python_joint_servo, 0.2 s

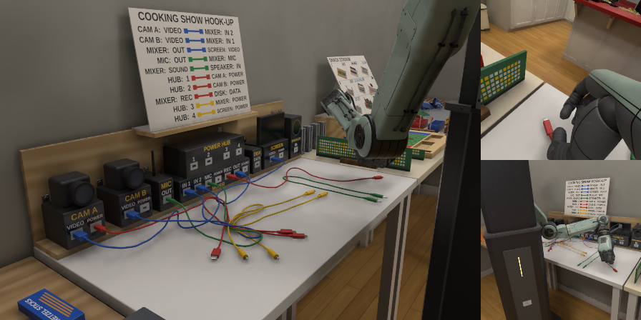R joints 106 27 74 -41 -103 117, -225 -518 48, -22 -23 -95, -69 72 -1, 7, tips 23 38 129, 24 75 130, 8 53 89, -14 48 80. Torso joints 679. Base. Camera 624 500 426, -33 -90 -27, -94 35 -1
arm.servo_j([1.851, 0.478, 1.293, -0.719, -1.800, 2.050])
arm.gripper.move(0.007)
arm.move_thumb(0.023, 0.038, 0.129)
arm.move_index(0.024, 0.075, 0.130)
arm.move_middle(0.008, 0.053, 0.089)
arm.move_ring(-0.014, 0.048, 0.080)
torso.move(0.679)
base.move(0.000, 0.000, 0.000)

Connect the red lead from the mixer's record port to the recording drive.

arm.servo_j([1.850, 0.588, 1.092, -0.702, -1.880, 2.341])
